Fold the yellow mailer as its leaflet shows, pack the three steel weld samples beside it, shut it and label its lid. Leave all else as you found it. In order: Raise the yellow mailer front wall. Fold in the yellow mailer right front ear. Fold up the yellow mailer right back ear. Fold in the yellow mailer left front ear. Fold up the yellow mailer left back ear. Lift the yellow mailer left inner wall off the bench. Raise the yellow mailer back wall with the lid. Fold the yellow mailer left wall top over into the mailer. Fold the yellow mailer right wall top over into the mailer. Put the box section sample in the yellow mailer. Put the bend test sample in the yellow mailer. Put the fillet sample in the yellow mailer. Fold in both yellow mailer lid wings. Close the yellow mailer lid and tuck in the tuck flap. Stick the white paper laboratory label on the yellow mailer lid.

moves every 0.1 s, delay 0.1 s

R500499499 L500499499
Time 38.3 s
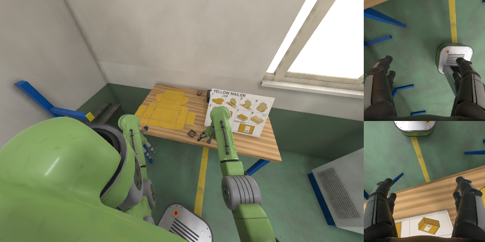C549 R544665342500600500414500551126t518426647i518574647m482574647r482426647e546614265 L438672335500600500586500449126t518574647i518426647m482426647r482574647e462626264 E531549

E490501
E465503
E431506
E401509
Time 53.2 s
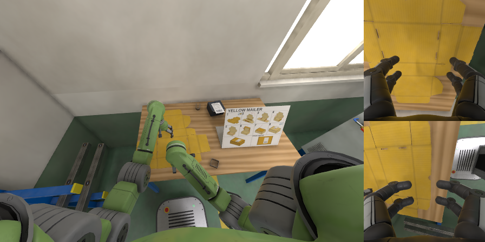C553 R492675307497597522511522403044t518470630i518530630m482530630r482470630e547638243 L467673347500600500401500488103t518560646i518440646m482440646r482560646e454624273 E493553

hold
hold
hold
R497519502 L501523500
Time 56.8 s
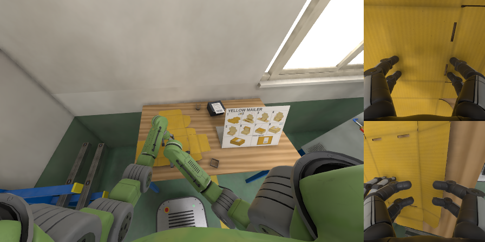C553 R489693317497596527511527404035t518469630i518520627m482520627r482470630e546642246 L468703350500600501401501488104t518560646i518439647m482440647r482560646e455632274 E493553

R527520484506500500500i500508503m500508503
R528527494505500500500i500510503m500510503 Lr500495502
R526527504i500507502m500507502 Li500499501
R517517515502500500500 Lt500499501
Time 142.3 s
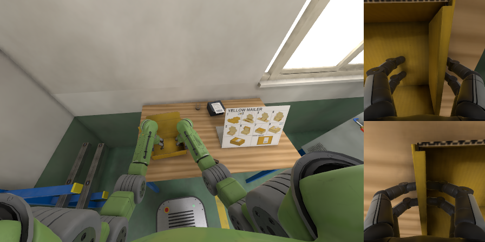C553 R502703348498600509402500481007t518487628i518510628m482510628r482487628e534633273 L450702341494600500401494486078t518547647i518453646m482452646r482547647e449633265 E493553

Lm500503501
hold
R500502500m500501500
R500501500503500500500
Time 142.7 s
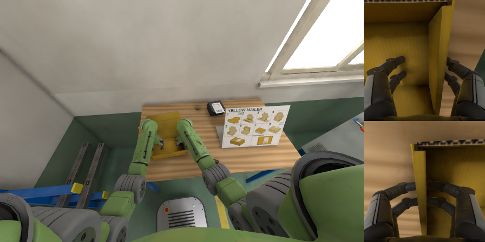C553 R503703348499600509402500481010t518485628i518512628m482512628r482486628e534633273 L450702341494600500401494487079t518547647i518453647m482452647r482547647e449633265 E493553

R500494500512500500500r500501500
R500487500521499499500
R500482499527498499500m500499500 Lm500504501
R499481500529498498500 Lm500504500
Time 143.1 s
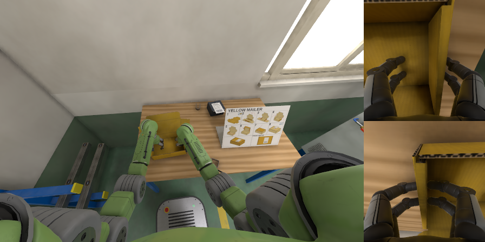C553 R503699349499594534402506481011t518485628i518513628m482513628r482487628e539637260 L450702341494600500401494487079t518547647i518453647m482452647r482547647e449633265 E493553

R498482501528498496500
R497485501525497494500t501503503i500503502m500498502r500501503
R496489500522496492500m500498502r500497502 Lm500504500
R495493500518496492500t501504502m500497502r500497502
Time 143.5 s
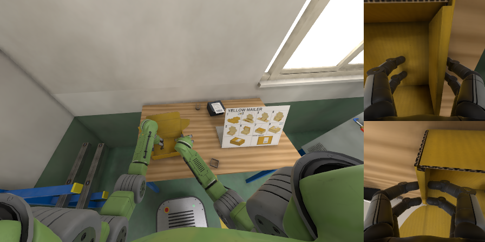C553 R503692350503578562403518481012t518487630i518514629m482511629r482487629e543639249 L450702341494600500401494486078t518547647i518453647m482454647r482547647e449633265 E493553

R496498501510498495500t500504500i500501501m500496501
R497501501t500500499m500495501
R498503501m500495500 Lm500501501
R498504501t500502499i500497499m500498498r500503499
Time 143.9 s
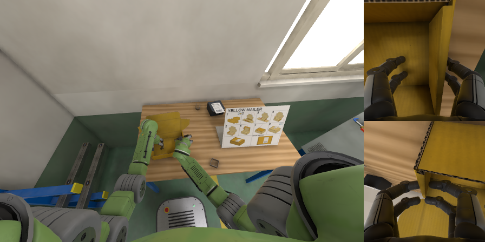C553 R502691350505570572405526482012t518488631i518516630m482506631r482484630e546640245 L450702341494600499401494486078t518547647i518453646m482455647r482547647e449633265 E493553

R498505501t500505498i500494497m500496496r500507497 Li500513502m500500501
R498505501t500508496i500490495m500494494r500510495 Li500513501
R498506501m500494495
R499508501t500507496m500495497r500506497 Lm500499500
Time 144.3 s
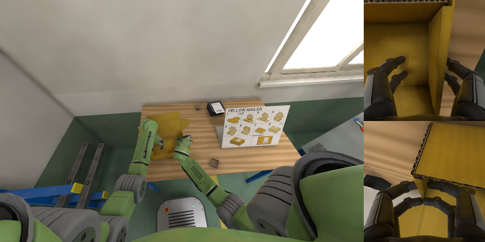C553 R502692350505569572405526482007t518489630i518512628m482503627r482490627e546640246 L450702341494600500401494486078t518547647i518453647m482455647r482547647e449633265 E493553

R499510500r500505498
R499513500i500493498
R499515500 Lm500498500
R499517500i500493498
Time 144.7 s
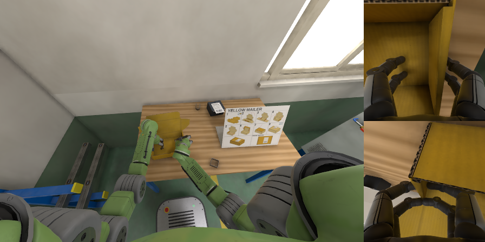C553 R501693351505569572405526482007t518489630i518511628m482502626r482490627e545641246 L450702342494600500401494486078t518547647i518453646m482455647r482547647e449633266 E493553

R500520500
R500521500 Lm500497500
Li500512502
hold
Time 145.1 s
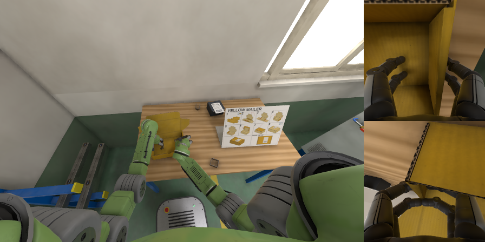C553 R501693351505568573405526482007t518488630i518511627m482501625r482489626e545641247 L449702342493600500401493485079t518547647i518453646m482453647r482547647e449633266 E493553

R501520499
Lm500498500
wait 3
R501511499t500505498i500497499m500498500r500504500 L495510495
R502501499t500501500i500499500m500499500r500501500 L495504495
R502489500494501500500t500499500i500501500m500501500r500499500 L496497496m500501500
R502477500490502502500t500498500i500501499r500498500 L497489496i500513501
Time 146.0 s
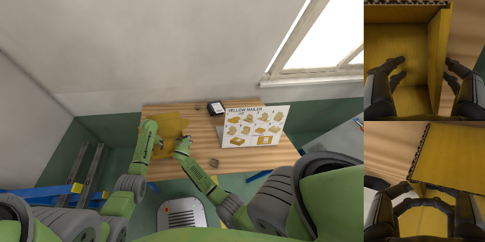C553 R502692349505570571405526481008t518487630i518512628m482502626r482489626e546640245 L449701340492600499401492486077t518547647i518454648m482452647r482547647e450633263 E493553

R502468500485504504500t500497500i500501499m500502500r500498500 L498480497i500508500
R503469497479504505500t500497500i500502500m500503500r500497500 L499473497i500495499
R504471495477503506500t500493500i500508501m500513502r500492502 L499470497i500490499
R506476494476502506500t500492501i500509502m500517503r500490503 L497468499i500489499
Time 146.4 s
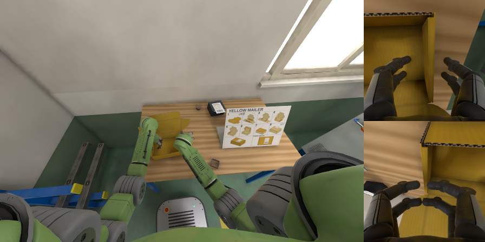C553 R503682349504583556403517481012t518485630i518513628m482504626r482487626e543637249 L449694338490599499401490486068t518547647i518464648m482452647r482547647e451632262 E493553

R508481492475502505500i500508502m500515504r500492503 L496464499
R509485491477502505500m500510503r500496503 L495464499
R506491493485501503500t500499499 L496476499
R503496496t500500499i500501501
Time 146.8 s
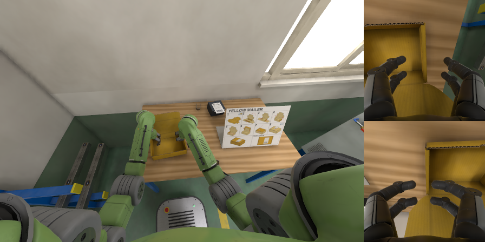C553 R506674344497597523402501481029t518477631i518522630m482521630r482477630e539629261 L447678338489599499402489486078t518547647i518453647m482453647r482547647e450626262 E493553

R501499498498500500500 L500499498
Rm500501500
hold
hold
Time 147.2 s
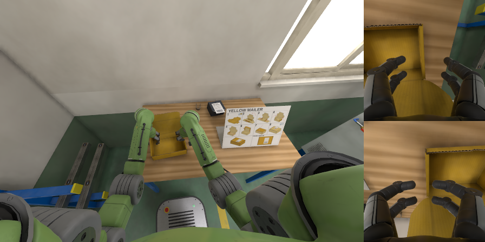C553 R506674344496598520402500481030t518477630i518523631m482523630r482477631e539628262 L447678338489599499402489486078t518547647i518453647m482453647r482547647e450626263 E493553

hold
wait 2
R501499497
R501499496
hold
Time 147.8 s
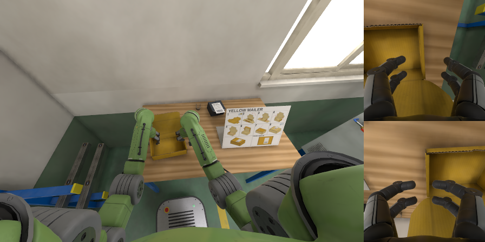C553 R507674343496598520402500481030t518477630i518523631m482523630r482477631e539628261 L447678338489599499402489486078t518547647i518453647m482453647r482547647e450626262 E493553

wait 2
Li500499500r500501500
Lt500506501i500493501m500494501r500506501
Lt500513502i500484502m500485502r500516502
Lt500522500i500477500m500478500r500523500
Lt500519499i500480499m500480499r500521499
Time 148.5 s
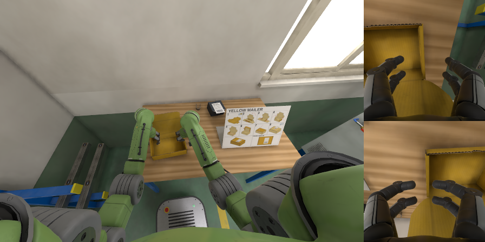C553 R507674343496598520402500481030t518477630i518523631m482523630r482477631e539628261 L447678338489599499402489486099t518557648i518442649m482442648r482558648e450626263 E493553

Li500488498r500512498
Lt501506499m500494499
hold
hold
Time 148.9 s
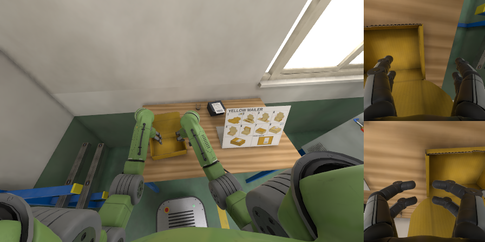C553 R507674343496598520402500481030t518477630i518523631m482523630r482477631e539628261 L447678338489599499402489486126t518573647i518426647m482426647r482573647e450626263 E493553

Rt500499501i500501501m500501501r500499501
Rt500491509i500510509m500510509r500490509
Rt500475516i500528516m500527516r500473516
Rt500463515i500542515m500542515r500459515
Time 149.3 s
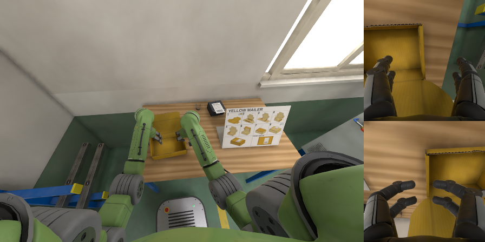C553 R507674343496598520402500481041t518472636i518528636m482528636r482472636e539628261 L447678338489599499402489486126t519574647i518426647m482426647r482574647e450626263 E493553

Rt500464508i500536508m500537508r500464508
Rt500477501i500522501m500522501r500478501
Rt500485498i500512498m500512498r500488498
hold
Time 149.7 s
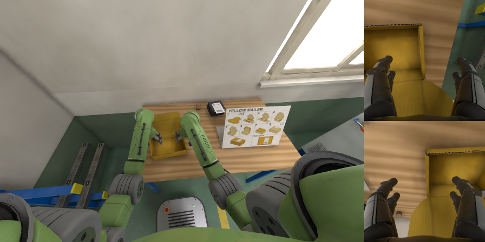C553 R507674343496598520402500481122t518432648i518569648m482569648r482431648e539628261 L447678338489599499402489486126t519574647i518426647m482426647r482574647e450626263 E493553

Rt500496499m500504499
Rt500499500
R508496500500502500500t500510500i500495500m500495500r500505500
R526486504500507500500t500514500i500489500m500489500r500510500
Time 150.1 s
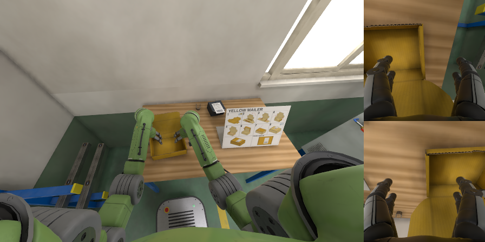C553 R507674343496598520402500481126t518426646i518574646m482574646r482427647e539628261 L447678338489599499402489486126t519574647i518426647m482426647r482574647e450626263 E493553

R542478507499512500500t500512500i500488500m500488500r500512500
R550476508499514500500t500508500i500489500m500489500r500511500
R551476508499514500500t500505500i500489500m500489500r500511500 L509500497501501500500t500495500i500504500m500505500r500495500
R550475508499513500500t500505500i500489500m500488500r500511500 L530501491501504499500t500490500i500510500m500510500r500490500
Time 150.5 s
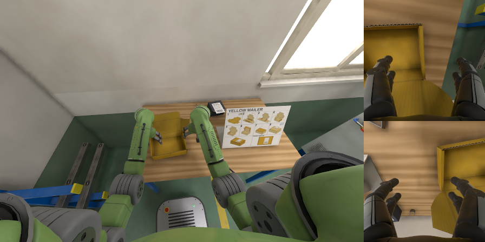C553 R522666346499598520400500495105t518440647i518561647m482561647r482439647e542625262 L447678338489599499402489486126t519574647i518426647m482426647r482574647e450626263 E493553

R549475508499513500500t500505500i500489500m500488500r500511500 L549502486502506498500t500489500i500511500m500512500r500488500
R550475508500514499500t500506500i500489500m500488500r500511500 L557502484502508498500t500490500i500510500m500511500r500489500
R550476508500514499500t500507500i500488500m500488500r500511500 L557502484502508498500t500493500i500510500m500511500r500489500
R549475508499514499500t500508500i500488500m500488500r500511500 L557502484502508497500t500494500i500511500m500511500r500489500
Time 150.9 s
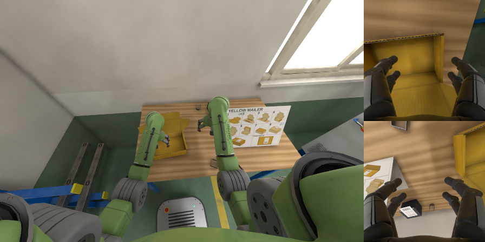C553 R545655350502598519402499517082t518448647i518546647m482545647r482454647e546619267 L467679333491600502401491495106t519561647i518439647m482440647r482560647e455627257 E493553

R549475509499513500500t500508500i500490500m500495500r500510500e512486519 L557503484502508497500t500495500i500510500m500511500r500489500
R549475509499513500500t500509500i500495500m500495500r500505500e514487521 L556503485502508497500t500494500i500510500m500511500r500489500
R549475509500514499500t500508500i500497500m500497500r500504500 L556503485502507497500t500493500i500511500m500511500r500489500
R549474508500514499500t500501500i500497500r500503500 L556502484502507497500t500492500i500511500m500504500r500496500
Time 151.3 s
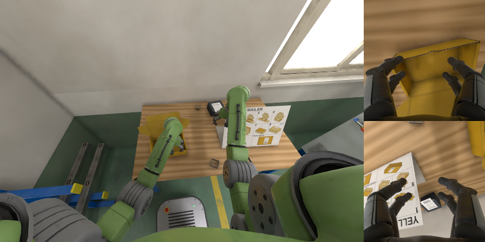C553 R566645354505599516407499536061t518459647i518536647m482537647r482464647e552613275 L491680327494600506400494506086t519553647i518451647m482453647r482546647e460628254 E493553

R548475508500513499500t500508499i500484497m500484497r500516497 L556502484502508497500t500491500i500504500m500505500r500495500e517502502
R548475508499513500500t500504500i500499500m500499500r500501500 L556502484502508497500t500491500i500504500e519502503
R548475508499514500500t500507499i500495499m500494499r500506499 L556502484502508497500t500502500i500503500e521500504
R549474508500514499500t500501500i500508501m500507501r500493501 L556501485502508497500t500493499i500518497m500517497r500483497e523496505
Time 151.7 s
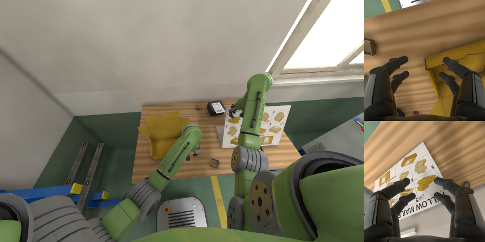C553 R587634358508599514416499554047t518465646i518528646m482529646r482471646e561603284 L514681321498599510402496517068t519543647i518459647m482459647r482541647e468627255 E493553

R548475508500513499500 L555502485502508497500t500497500i500501500m500501500r500499500e524496505
R548474508500513499500 L555502485502507497500i500497500e526495505
R540478506500512499500r500497500 L555502484503507497500t500499500e528494505
R522487503e511489509 L556502484503508497500e530493504
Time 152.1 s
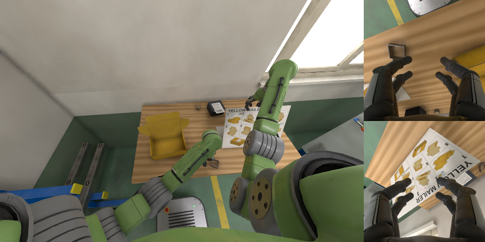C553 R608624361510599511428500569052t518466646i518534646m482534646r482467647e570592292 L538682314502599513404498527061t519540647i518463647m482462647r482537647e479625257 E493553

L547501486502507497500
L525499492501504498500
hold
hold
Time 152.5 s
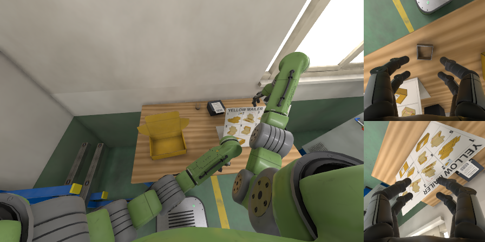C553 R611622362511599511430500571053t518466646i518535647m482534646r482465646e570591293 L553682310505599515406499535063t519539647i518461647m482461647r482539647e485622258 E493553

hold
hold
L500500499
R500499498
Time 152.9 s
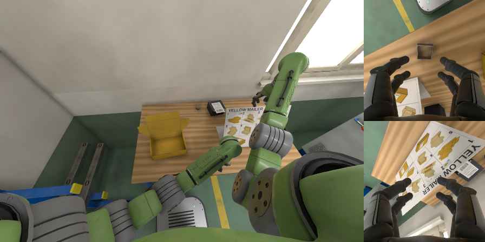C553 R611622362511599511430500571053t518466646i518535647m482534646r482465646e571591293 L554682310506599515406500535063t519539647i518461647m482461647r482539647e486622258 E493553

hold
hold
hold
hold
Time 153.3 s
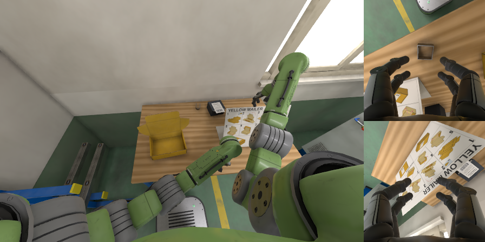C553 R611622362511599511430500571053t518466646i518535647m482534646r482465646e571591293 L554682310506599515406500535063t519539647i518461647m482461647r482539647e486623258 E493553

hold
R498499499 L498499499
hold
hold
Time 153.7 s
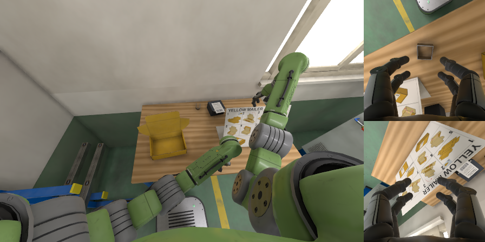C553 R611622362511599511430500571053t518466646i518535647m482534646r482465646e571591293 L553682310506599515406500535063t519539647i518461647m482461647r482539647e486623258 E493553

R498498498
hold
L499500499e501493501
Re500497500 L498514499500501500500e500498501
L498531499
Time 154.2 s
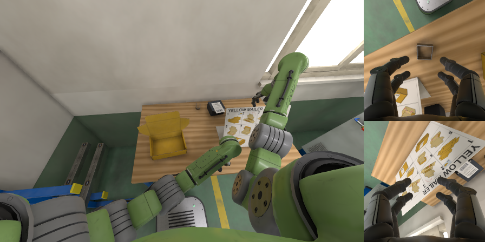C553 R610622362511599511430500571053t518466646i518535647m482534646r482465646e571591293 L553683310506599515406500535063t519539647i518461647m482461647r482539647e486623258 E493553

L497538499500501500500
L498532499501501500500
R499499499 L499526499
L499521498
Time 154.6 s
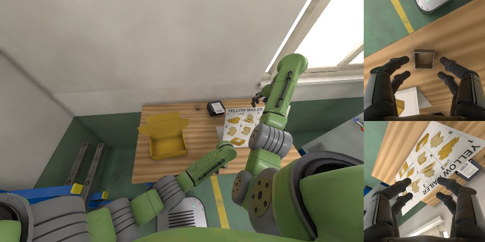C553 R610623362511599511430500571053t518466646i518535647m482534646r482465646e571591292 L553698310505599514407499536063t519539647i518461647m482461647r482539647e486626258 E493553

L499512499
hold
L499500499
Lt500498500i500502500m500502500r500498500
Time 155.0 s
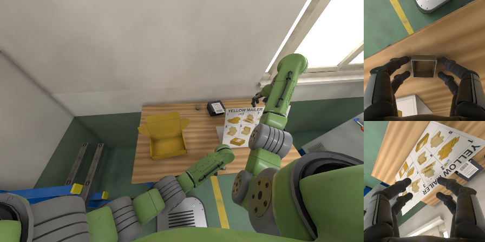C553 R610623362511599511430500571053t518466646i518535647m482534646r482465646e571591292 L553703310505599515407500536063t519539647i518461647m482461647r482539647e486627258 E493553

Lt500493500i500507500m500507500r500493500
Lt500488500i500512500m500512500r500488500
Lt500489500i500512500m500512500r500489500
Lt500494499i500509499m500509499r500491499
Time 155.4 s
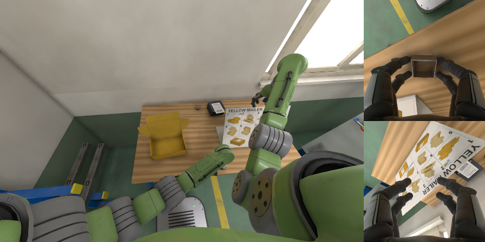C553 R610623362511599511430500571053t518466646i518535647m482534646r482465646e571591292 L553703310506599515407500536048t519531647i518467647m482468647r482532647e486627258 E493553

Lt500486495i500521494m500522493r500479493
L499499499t500476491i500535487m500535486r500465486
L499489499t500475491i500536486m500536485r500464485
L499474499r500466486
L500458499t500477492i500534487m500535486
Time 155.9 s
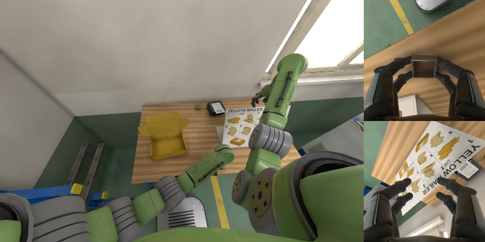C553 R610623362511599511430500571053t518466646i518535647m482534646r482465646e571591292 L553700310505599515407500537044t519529646i518469646m482470646r482529646e485626258 E493553

L500448499
L499458499500498500500
L498476500500496500500
L496490501499494500500
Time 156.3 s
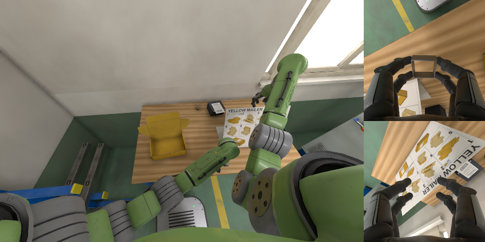C553 R611623362511599511430500571053t518466646i518535647m482534646r482465646e571591293 L553683310506599515406500535044t519529646i518469646m482470646r482529646e485622257 E493553

L493494502499493500500
L489495502500493500500
L487495502500493500500
L484495504500493500500
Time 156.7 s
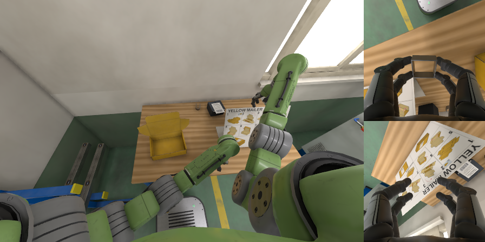C553 R610623362511599511430500571053t518466646i518535647m482534646r482465646e570591292 L549681311504599515403500526044t519529646i518469646m482470646r482529646e483622257 E493553

L481496505500493500500
L478497506500492500500
L476497507500492501500
L473497508500493501500
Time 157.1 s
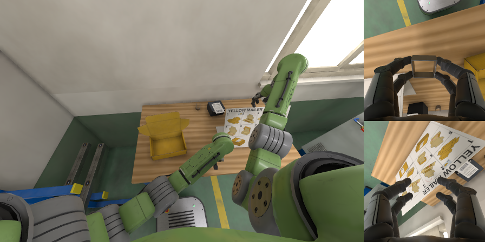C553 R611623362511599511430500571053t518466646i518535647m482534646r482465646e571591292 L541679314503599515401500515044t519529646i518469646m482470646r482529646e478623257 E493553

L470498509500493500500
L467498510500493500500
L464498510500493500500
L462498511501493501500
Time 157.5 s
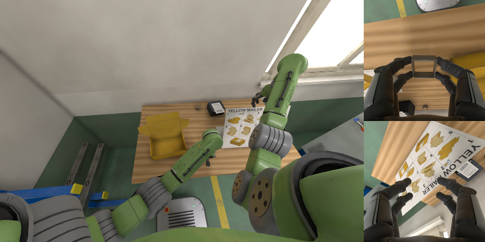C553 R611623362511599511430500571053t518466646i518535647m482534646r482465646e571591292 L531679318501599515400500506044t519529646i518469646m482470646r482529646e473624256 E493553

L460498512501492501500
L458498513500492500500
L454499514500493500500
L452499515500493501500
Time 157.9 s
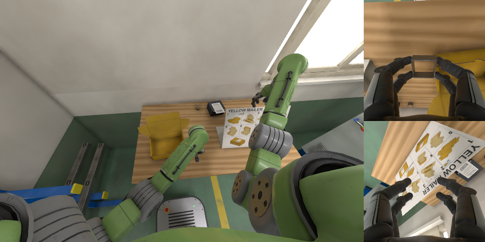C553 R611623362511599511430500571053t518466646i518535647m482534646r482465646e571591292 L514678324500599516400500495044t519529646i518469646m482470646r482529646e466625254 E493553

L450500515500493501500m500534486r500467487
L447499516500493500500
L446499516500493500500
L462499511501495501500
